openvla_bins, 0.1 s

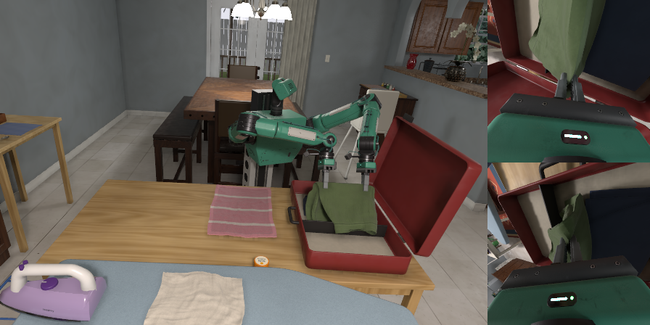R 373 107 1431, -6 100 -5, -1 5 100, 8. L 559 120 1440, -6 100 -3, -1 3 100, 9. Base. Camera 1633, 6 -91 -41

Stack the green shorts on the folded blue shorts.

128 128 129 128 128 128 14 128 128 129 128 128 128 12 128 128 128
